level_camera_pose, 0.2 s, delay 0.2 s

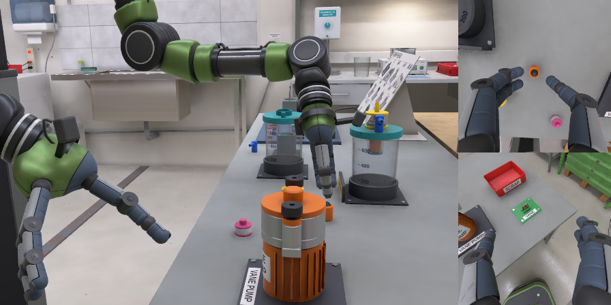R -139 222 457, 53 68 -51, -69 0 -72, 126, tips 0 -75 146, 12 74 147, -12 74 147. L 175 281 844, 15 99 -2, -16 0 -99, 36, tips 0 27 145, 12 -25 146, -12 -26 147. Base. Camera 351, -1 25 97, 100 2 0
R465556364553568449431500428126t500500500i500500500m500500500 L544570461515599498484500401036t500500500i500500500m500500500 B500500500

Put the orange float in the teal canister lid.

L544580461515599498484500401030t500495499i500503499m500504499
